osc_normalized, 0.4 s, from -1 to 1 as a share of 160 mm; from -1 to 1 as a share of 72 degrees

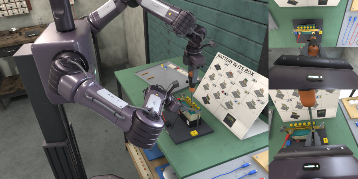R 532 -11 138, 76 21 -62, 27 -96 0, 8. L 558 -3 296, -1 0 -100, 17 -99 0, 31. Base. Camera 278 -887 814, 1 85 -52, 99 -7 -8

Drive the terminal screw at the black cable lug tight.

[0.000, 0.000, 0.000, 0.000, 0.000, 0.000, 1.00, 0.006, 0.022, 0.000, -0.003, 0.001, -0.607, 0.61, 0.000, 0.000, 0.000]
